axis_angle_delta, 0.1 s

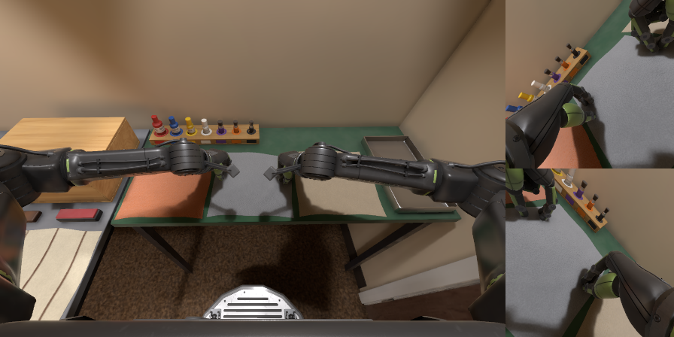R 468 -100 16, 0 0 -100, 97 25 0, 0, tips 14 40 125, 25 49 125, 6 60 126, -10 40 66, -21 39 59. L 475 101 15, -1 0 -100, -95 30 1, 20, tips 15 -46 125, 24 -80 126, 6 -83 125, -10 -40 66, -21 -39 60. Base. Head 0 52. Camera 96 0 544, 62 0 -79, 0 -100 0

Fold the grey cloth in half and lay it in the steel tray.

right position: 0.0 0.0 -0.3; rotation: -0.70 0.36 -0.62 0.1; thumb: 0.1 0.1 -0.1; index: 0.0 -0.1 0.0; middle: 0.0 -0.6 -0.1; ring: 0.0 0.0 0.0; little: 0.0 0.0 0.0
left position: -0.2 0.1 -0.4; rotation: 0.37 0.93 -0.01 0.8; gripper: 0.3; thumb: 0.1 -0.7 -0.4; index: -0.1 0.8 -0.1; middle: 0.0 0.7 -0.1; ring: 0.0 0.0 -0.2; little: 0.0 0.0 -0.1
base: 0.0 0.0 0.0
head: -0.1 -0.1
